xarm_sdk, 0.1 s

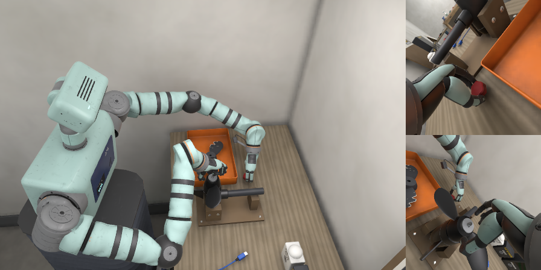R 452 93 219, 0 0 -100, 90 44 0, 40, tips 13 4 96, 13 76 98, 6 37 58. L 590 258 28, 0 0 -100, -7 100 0, 26, tips 13 -20 104, 18 -60 105, 3 -57 105. Base. Camera 506 -591 1139, -9 69 -72, 99 13 0
right.set_servo_cartesian([451.9, 92.7, 219.2, -180.0, 0.1, 116.1])
right.set_gripper_position(420)
right.move_thumb(12.9, 4.1, 96.4)
right.move_index(12.7, 75.9, 97.7)
right.move_middle(5.6, 37.2, 58.4)
left.set_servo_cartesian([589.9, 257.8, 27.7, 179.8, 0.2, -176.1])
left.set_gripper_position(274)
left.move_thumb(13.2, -19.7, 104.3)
left.move_index(17.6, -59.8, 105.1)
left.move_middle(3.3, -56.6, 104.9)
base.move(0.0, 0.0, 0.0)

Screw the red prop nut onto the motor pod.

right.set_servo_cartesian([456.6, 74.7, 250.0, -182.3, 0.9, 116.1])
right.set_gripper_position(426)
right.move_thumb(12.8, 3.3, 97.0)
right.move_index(12.9, 76.2, 98.0)
right.move_middle(5.6, 37.1, 61.5)
left.set_servo_cartesian([584.7, 253.4, 57.5, 179.9, 0.1, -181.6])
left.set_gripper_position(114)
left.move_thumb(14.2, -36.5, 99.3)
left.move_index(16.9, -47.7, 102.0)
left.move_middle(3.3, -49.6, 102.9)
base.move(0.0, -0.1, 0.0)
